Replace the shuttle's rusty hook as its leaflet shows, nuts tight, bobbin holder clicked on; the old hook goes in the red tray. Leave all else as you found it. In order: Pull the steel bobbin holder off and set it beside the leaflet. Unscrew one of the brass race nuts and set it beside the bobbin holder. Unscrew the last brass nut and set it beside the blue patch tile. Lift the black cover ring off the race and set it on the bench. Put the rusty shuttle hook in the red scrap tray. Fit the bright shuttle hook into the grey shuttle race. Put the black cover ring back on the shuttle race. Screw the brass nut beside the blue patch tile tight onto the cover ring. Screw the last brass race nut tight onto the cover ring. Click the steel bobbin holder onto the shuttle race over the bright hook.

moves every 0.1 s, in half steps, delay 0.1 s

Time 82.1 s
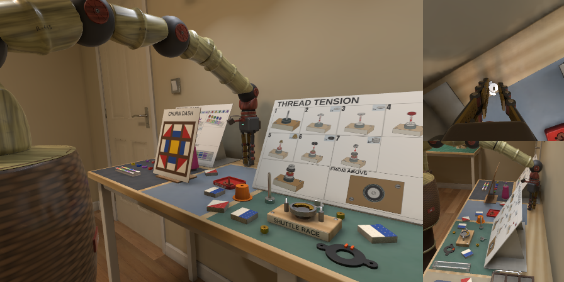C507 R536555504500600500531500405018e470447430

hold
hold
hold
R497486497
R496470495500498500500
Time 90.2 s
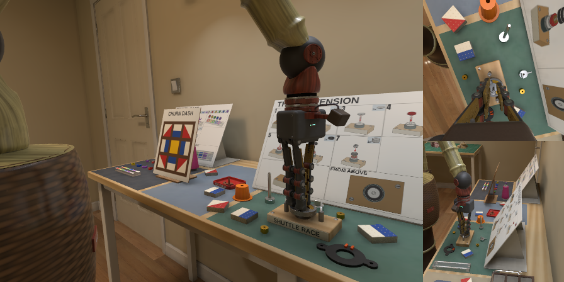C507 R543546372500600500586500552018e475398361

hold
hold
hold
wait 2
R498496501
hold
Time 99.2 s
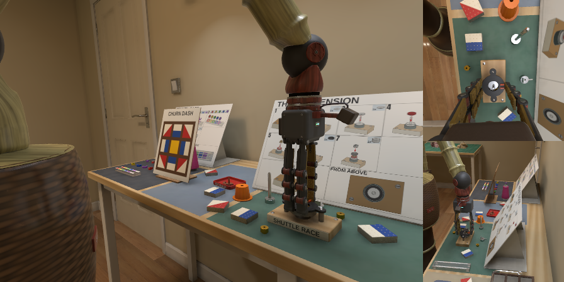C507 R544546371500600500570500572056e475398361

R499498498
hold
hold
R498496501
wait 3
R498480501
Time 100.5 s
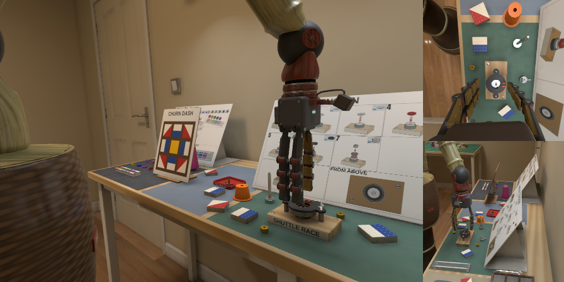C507 R541540370500600500565500576070e471392360

R417512479501470502460
R431528483500470500464
R456540489500474500500
R477544495501480502500
R493530498501488502500
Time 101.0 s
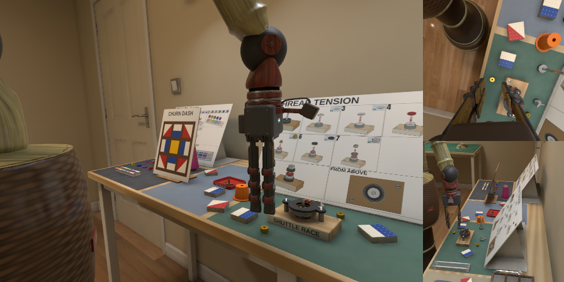C507 R523544365501600500544500590036e464389358

R497514497
hold
hold
R498496501
hold
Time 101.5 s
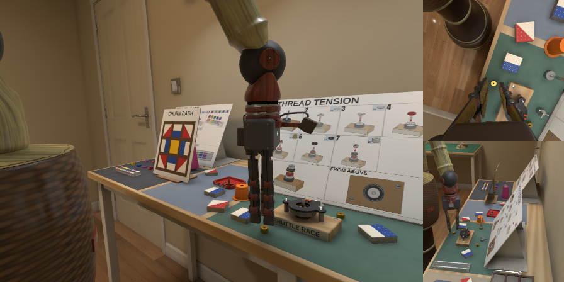C507 R523549365500600500539500592026e467391358

hold
hold
hold
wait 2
R500512500
R500526500
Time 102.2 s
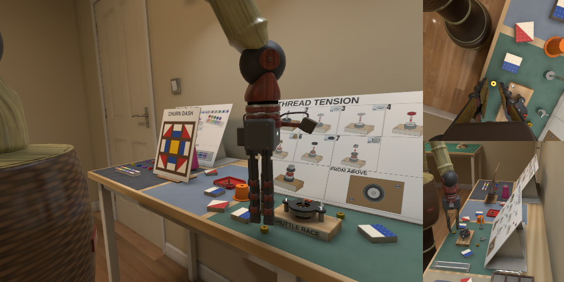C507 R523549365500600500539500592026e467392358

R497532499
R497526499499500498474
R497514499
R496504501
R498498501
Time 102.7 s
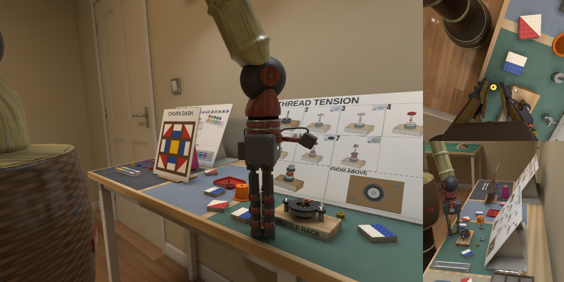C507 R523556365500600500539500592026e471396358

hold
hold
hold
hold
R497486499
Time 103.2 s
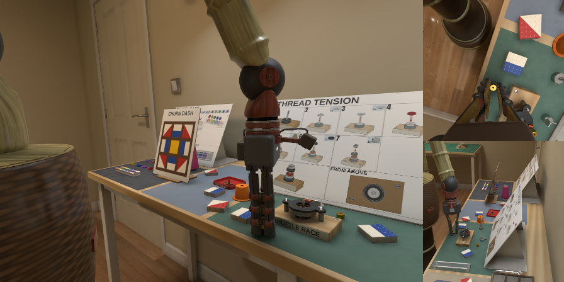C507 R523556365500600500539500592014e471396359

R497474499
R498466501
R498466501
R503454501501492502500
R508442506501482502500
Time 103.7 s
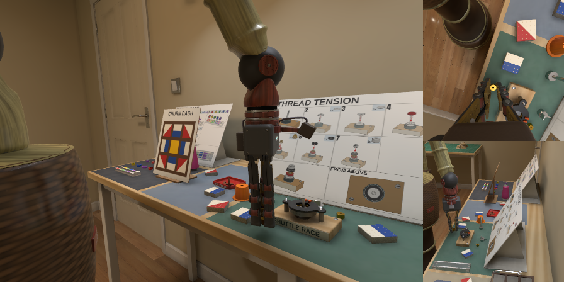C507 R523551365501600500539500592013e467392358

R523440518500474500500
R534452531500470500500
R551470544500470500500
R559490550500472500500
R548510541500476500500
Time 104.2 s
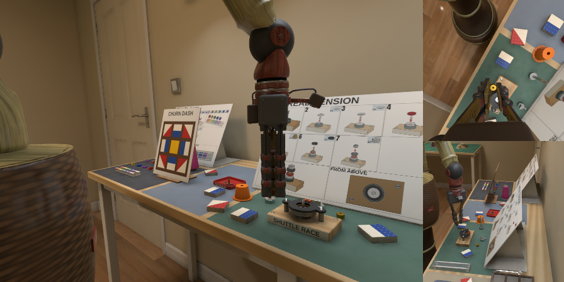C507 R530538371500600500517500598013e465388361

R528518526502480499500
R510514509
R500506500
hold
hold
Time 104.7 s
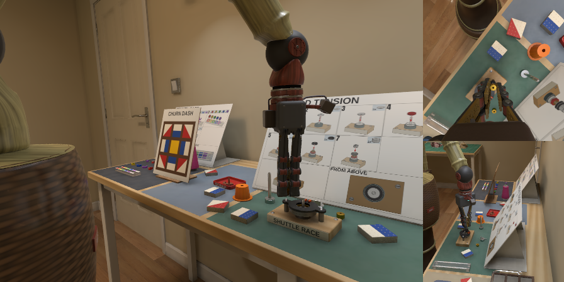C507 R537542378500600500503500600013e470393364

hold
R500498500500498500500
hold
R497496499500500500500
hold
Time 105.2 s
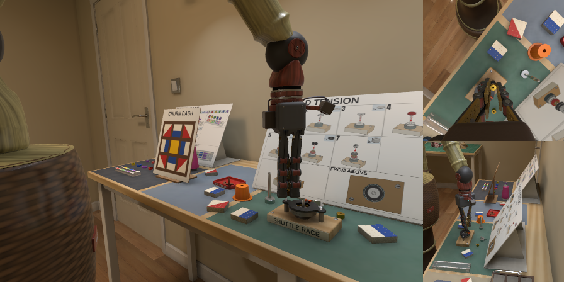C507 R537542378500600500503500600013e470393364

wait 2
R497500499
R497504499
R497506499
R498504501
R499502498
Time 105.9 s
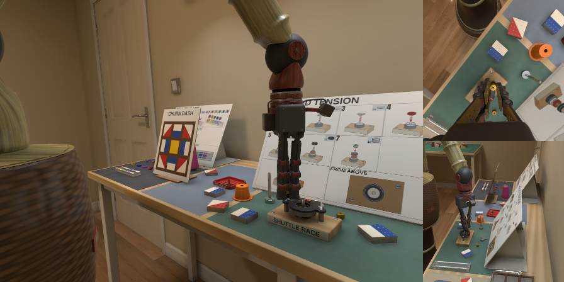C507 R537544378500600500503500600013e471394364

R499500498
hold
R498498501
R498500501
R496500499
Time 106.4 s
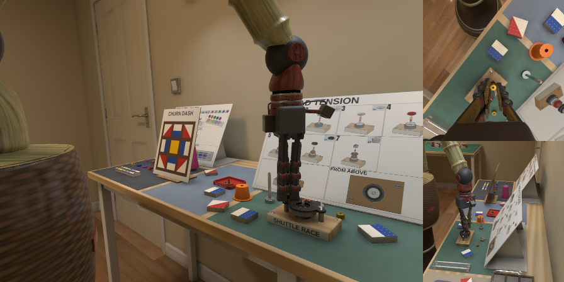C507 R537544378500600500503500600013e471395364

R497500499
R497502499
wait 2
R497502499500550500500
R497502499500598500500
R497502499499620498500
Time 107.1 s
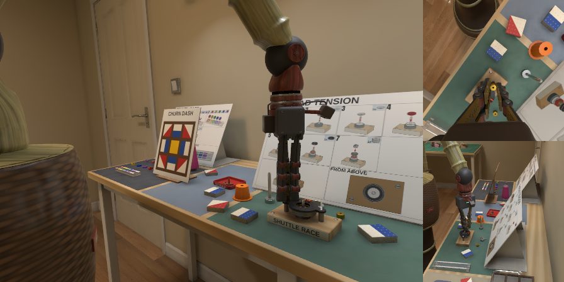C507 R537545378500600500516500599013e472395364

R497502499497622499500
R497502499498622501500
R497502499500622500500
R497502499500624500500
R497502499500624500500
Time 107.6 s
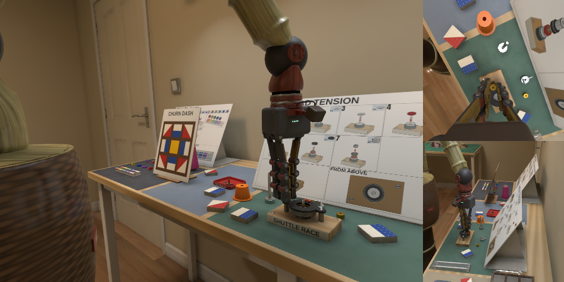C507 R538545378500600500595500531013e471395364

R497502499500622500500
R497502499498622501500
R496502501498624501500
R496502501500624500500
R496502501500622500500
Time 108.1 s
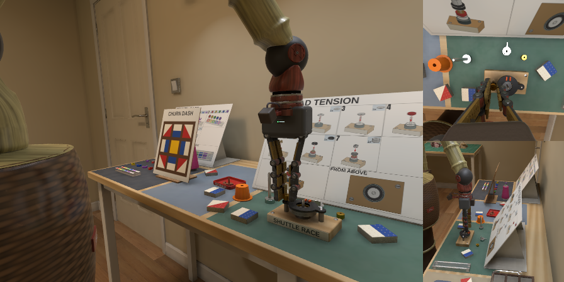C507 R537545378500600500570500428013e472395364

R498502501500622500500
R498502501499624498500
R498502501499624498500
R498502501500622500500
R498502501500622500500
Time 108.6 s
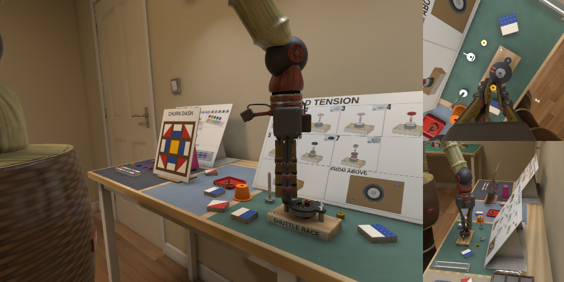C507 R537545378500600500466500406013e472395364

R498502501498622501500
R498504501497624499500
R498504501497624499500
R498504501499622498500
R500504500499622498500
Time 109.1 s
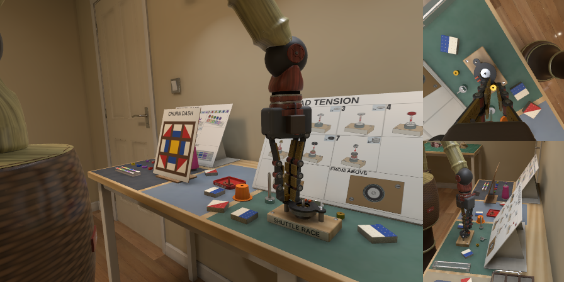C507 R537545378500600500401500488013e472395364

R500504500499622498500
R500504500499624498500
R500504500500616500510
R499504498500578500509
hold
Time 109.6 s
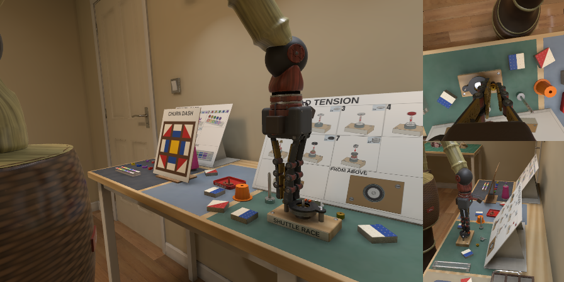C507 R537545378500600500444500583013e472395364

R497502499499464498500
R497502499500408500500
R497498499500382500500
R497500499502378499500
R498500501503378501500
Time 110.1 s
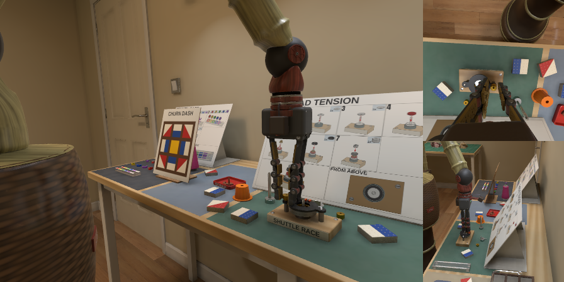C507 R538545378500600500416500554023e472395364

R498500501501378502500
R498500501500378500500
R496498499502376499500
R496498499501376502500
R497498499501378502500
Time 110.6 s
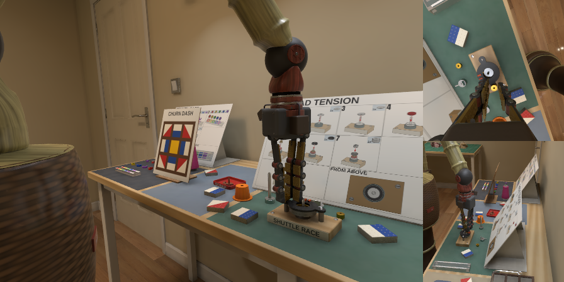C507 R538545378501600500415501448022e471395364

R498498501501378502500
R497498499503378501500
R497498499503378501500
R499498498502378499500
R500498500500376500500
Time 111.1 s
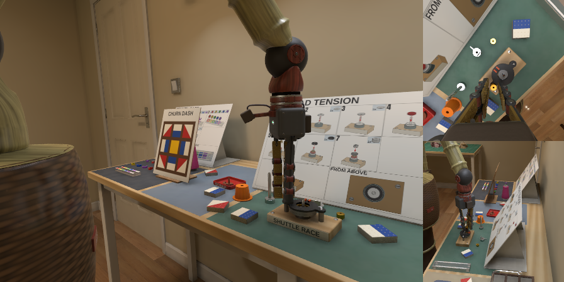C507 R537545378500600500509500400022e472395364

R500498500500376500500
R498498501502378499500
R498496501502378499500
R497496499500378500500
R497496499500378500500
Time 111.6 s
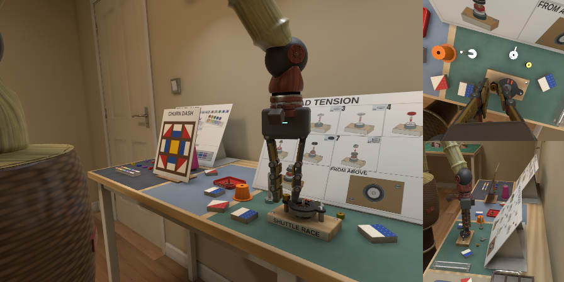C507 R537545378500600500594500465022e471395364

R498496501500378500500
R498496501500378500500
R499496498500376500500
R499496498503376501478
R499496498503378501500
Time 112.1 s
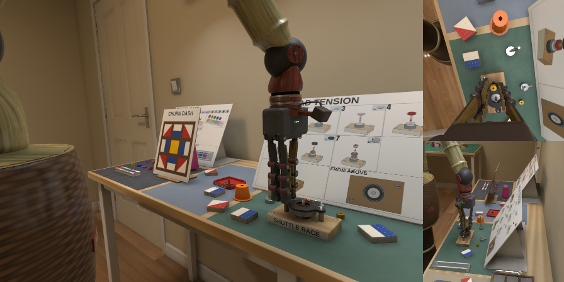C507 R537545378500600499572500569022e471395364

R497496499502386499500
R497496499500428500500
R498496501500472500500
hold
hold
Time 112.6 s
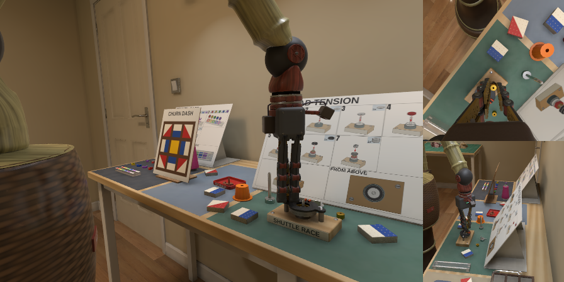C507 R537545378500600500503500600015e471395364

hold
hold
R497496499500550500500
R497496499500600500500
R497496499497620499500
